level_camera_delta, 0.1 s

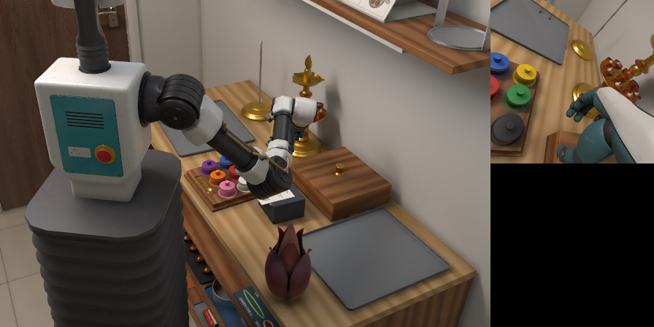R 159 988 1573, -1 100 0, -13 0 99, 44, tips 15 17 125, 24 76 125, 6 77 125, -10 40 66, -21 39 59. Base. Camera 1924, 1 56 83, 100 -2 0

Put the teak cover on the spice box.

R508500498500504500501t500500500i500501500m500500500r500500500l501500500 B500500500
